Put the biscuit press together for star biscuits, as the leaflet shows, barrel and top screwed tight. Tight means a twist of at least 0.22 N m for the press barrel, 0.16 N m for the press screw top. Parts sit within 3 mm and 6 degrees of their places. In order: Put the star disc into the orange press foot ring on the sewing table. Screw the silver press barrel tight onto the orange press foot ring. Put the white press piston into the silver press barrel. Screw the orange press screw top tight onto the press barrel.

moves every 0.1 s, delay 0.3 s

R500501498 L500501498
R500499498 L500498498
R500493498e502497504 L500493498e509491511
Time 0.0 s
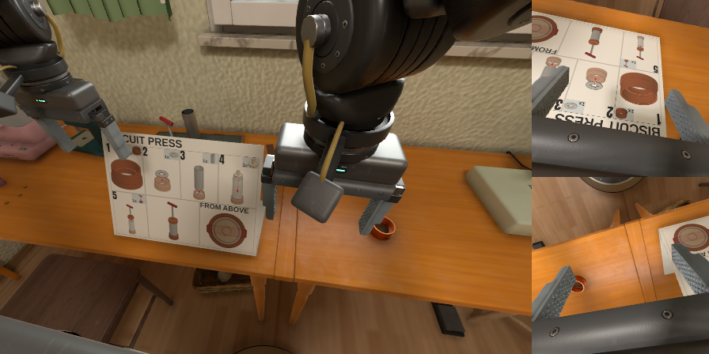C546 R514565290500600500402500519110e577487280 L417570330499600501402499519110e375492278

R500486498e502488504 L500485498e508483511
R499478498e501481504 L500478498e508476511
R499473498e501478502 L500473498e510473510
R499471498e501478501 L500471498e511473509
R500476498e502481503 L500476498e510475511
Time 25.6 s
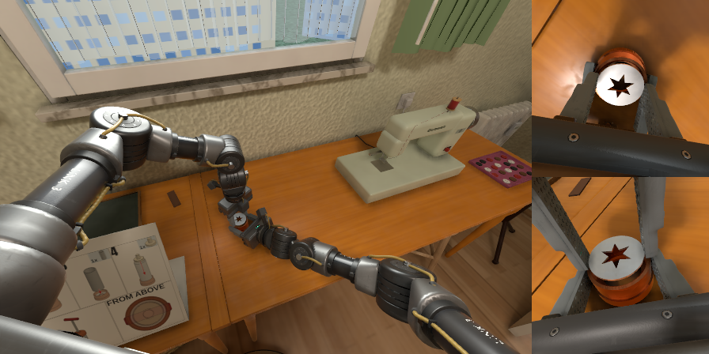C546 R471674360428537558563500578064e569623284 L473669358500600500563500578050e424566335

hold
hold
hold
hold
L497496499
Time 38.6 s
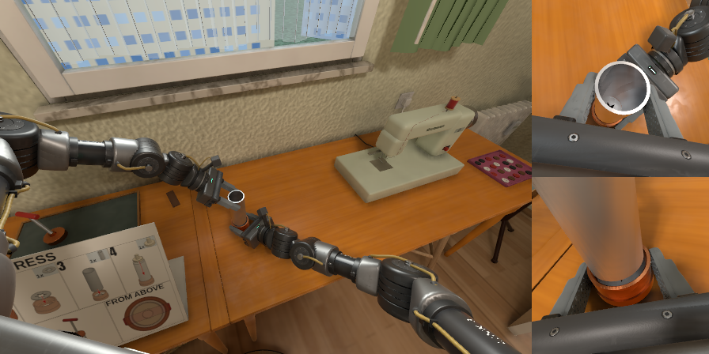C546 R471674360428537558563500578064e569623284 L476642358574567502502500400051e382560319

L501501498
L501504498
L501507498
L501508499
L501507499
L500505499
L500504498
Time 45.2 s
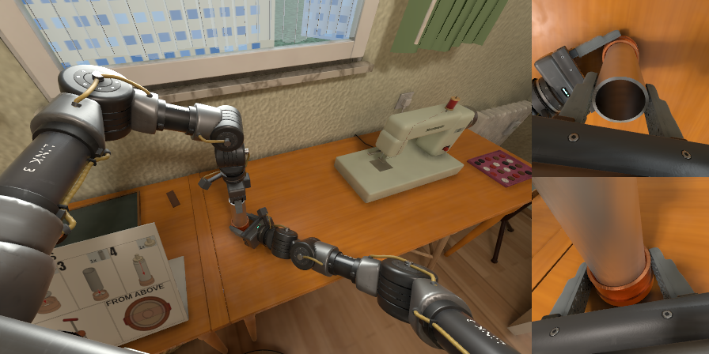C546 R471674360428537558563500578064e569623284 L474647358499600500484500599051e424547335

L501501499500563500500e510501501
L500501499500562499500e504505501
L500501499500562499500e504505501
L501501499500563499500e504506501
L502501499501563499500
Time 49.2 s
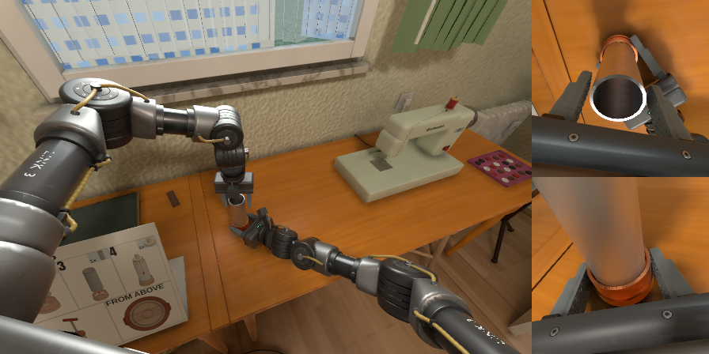C546 R471674360428537558563499578064e569623284 L474648358500600500599500511063e421553335

L501499498500462500500
L499501498500483500483
L500501498
hold
hold
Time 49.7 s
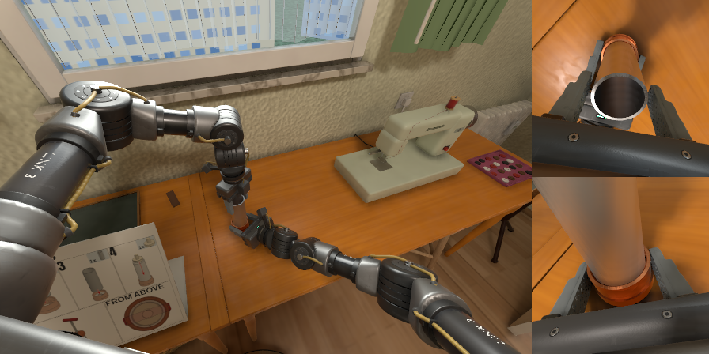C546 R471674360428537558563499578064e569623284 L474647358500600500550500587063e421554335

hold
L501500498500500500493
L501500498500500500504
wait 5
L500500498500524500500e510494501
L500501498500547500500
L500501499500561500500
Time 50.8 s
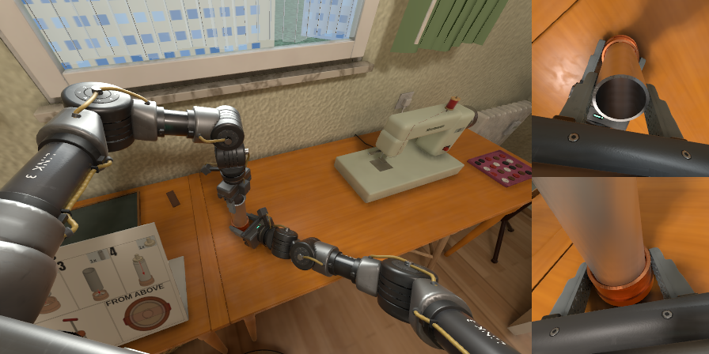C546 R471674360428537558563500578064e569623284 L474648358500600500547500588051e422554335

L501501499500561500500
L501501499500562500500
L501501499500562500500e513491501
L501501499500562500500
L501501499500562499500
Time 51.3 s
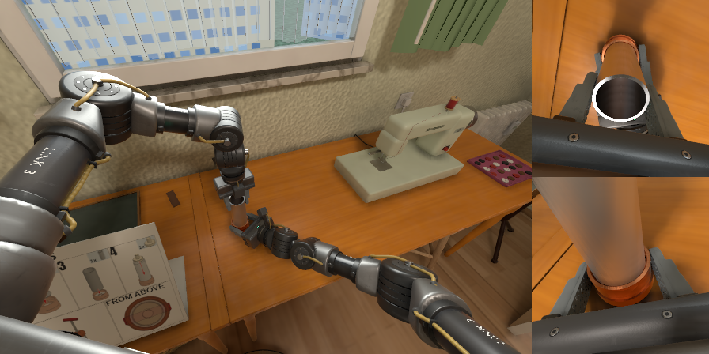C546 R471674360428537558563500578064e569623284 L474648358500600500593500536051e423550335

L502501499500562499500e516491500
L502501499500562499500e512495500
L502501499500562499500
L502501499500562499500e506506501
L502501498500561499500e505506501
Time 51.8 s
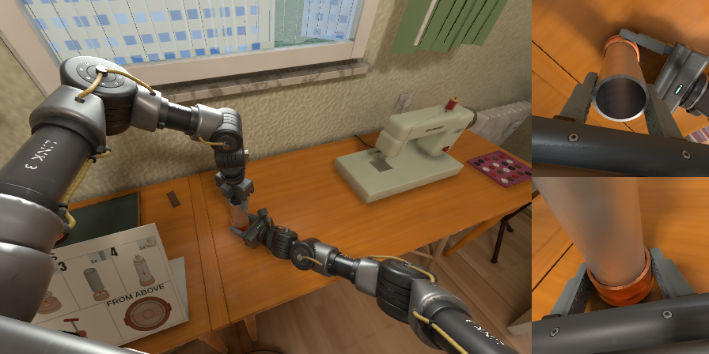C546 R472675360428537558563500578064e569623284 L474648358499600500578500437051e426544335

L502501498500561499500e506510502
L502501498500562500500
L502501498500562500500e506506501
L502501498499562500500
L501501498499558499500
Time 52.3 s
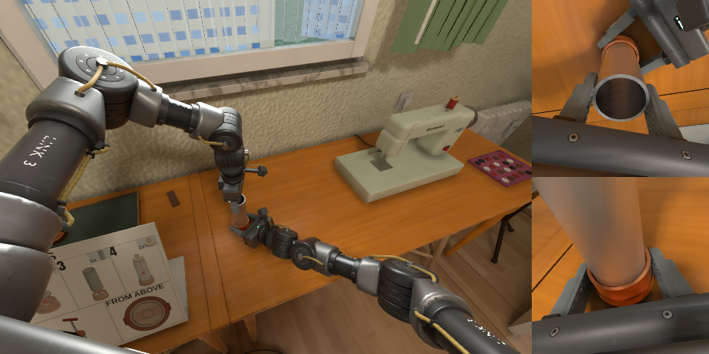C546 R472674360428537559563500578064e570623284 L474648358499600500484500401051e427542334

L501501498499538499500
L501501498500517499512
hold
hold
hold
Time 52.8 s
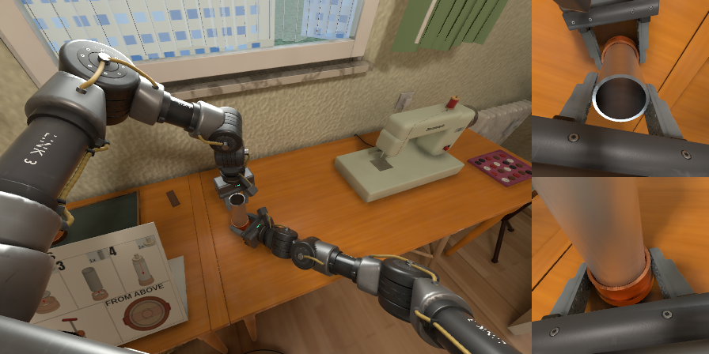C546 R472674360428537558563499578064e570623284 L474647358499600500411499455051e429539334

L500500498500496500500
L500500498500476500500
L500501498500455500500
L500502498500442500500
L500501498500439500500
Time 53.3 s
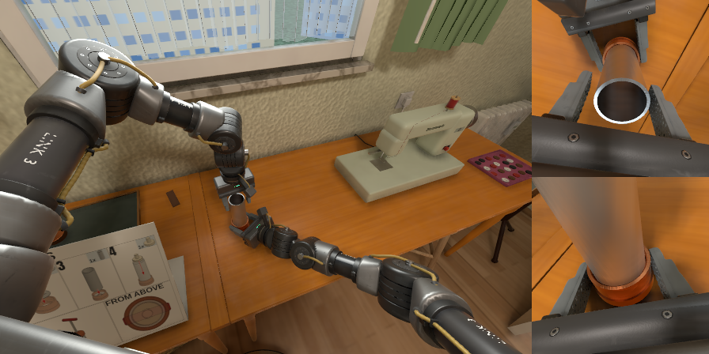C546 R471674360428537558563499578064e570623284 L474647358500600500410500457063e429539334

L500501499500438500500
L500501498500438500500
L500501498500438501500
L500500498500438501500
L500501498500438500500
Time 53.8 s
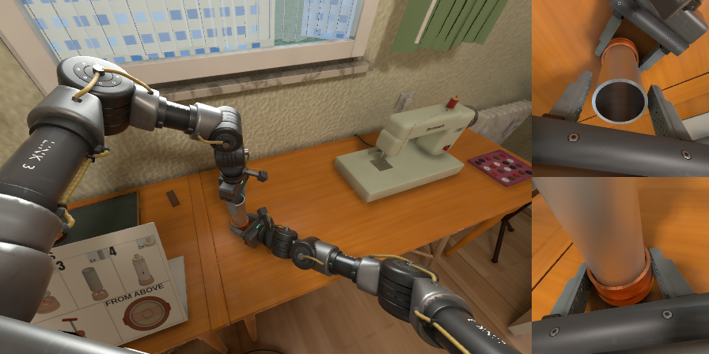C546 R471674360428537558563500578064e570623284 L474647358500600500478500402063e425546335

L500501498501438500500e503514501
Re492495502 L500501498500439500500e507508501
Re493496503 L500500499500439500500e509504501
Re494498505 L500501499500439500500e509503501
L500500499500439501500e508503502
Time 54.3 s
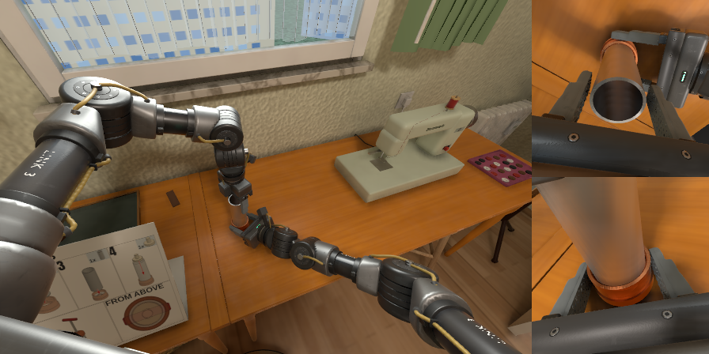C546 R471674360428537558563499578064e569623284 L474648358500600500575500434063e422553335

L500500498500438500500e507504501
Re493500501 L500500498500437500500e508503501
L500501498500438500500e507504501
L500502498500443501500e510501502
L501500499500462501500
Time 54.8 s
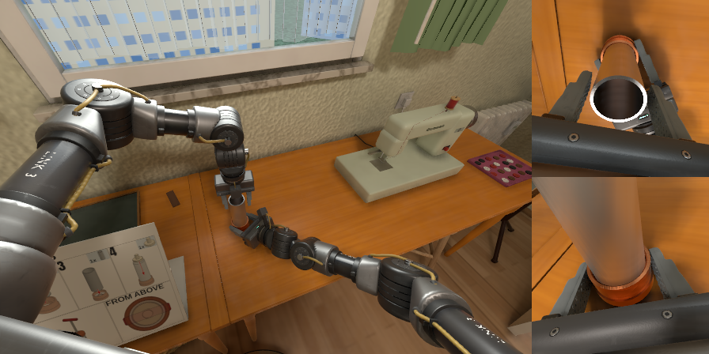C546 R471674360428537558563500578064e569623284 L474648358500600500595500531063e422554335

L501500498500483500483
hold
hold
hold
L500500499
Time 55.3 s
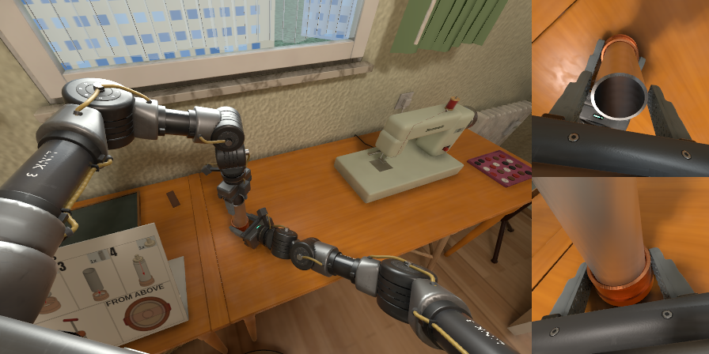C546 R471674360428537558563500578064e569623284 L474648358500600500547500588063e422553335

hold
L500500499500504500493
L500500499500525500500
L500500499501548500500
L500500499501562500500e513488501
L500500499501565500500
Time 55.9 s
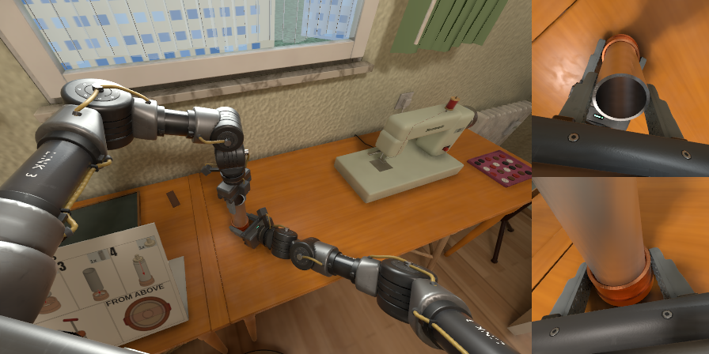C546 R471674360428537558563500578064e569623284 L474648358500600500548500588052e422553335

L501500499501564500500
L501500499501565500500
L502500499501566500500e517490500
L502500500500566499500
L502501499500566499500e510497500
